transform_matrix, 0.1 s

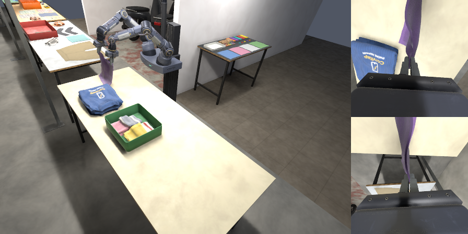R 624 -163 272, 18 -32 -93, 97 23 11, 3. L 587 39 225, 16 -4 -99, -97 -17 -15, 4. Base. Camera 1211 1706 1045, -51 -57 -64, -78 62 8
right matrix: -0.175 0.967 0.185 0.624 0.920 0.228 -0.318 -0.163 -0.350 0.114 -0.930 0.272; gripper: 0.003
left matrix: 0.160 -0.974 0.162 0.587 -0.985 -0.168 -0.037 0.039 0.063 -0.154 -0.986 0.225; gripper: 0.004
base: 0.000 0.000 0.000

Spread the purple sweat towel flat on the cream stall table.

right matrix: -0.117 0.976 0.186 0.615 0.933 0.172 -0.316 -0.160 -0.340 0.137 -0.931 0.292
left matrix: 0.120 -0.978 0.169 0.587 -0.992 -0.127 -0.028 0.047 0.048 -0.165 -0.985 0.256; gripper: 0.000
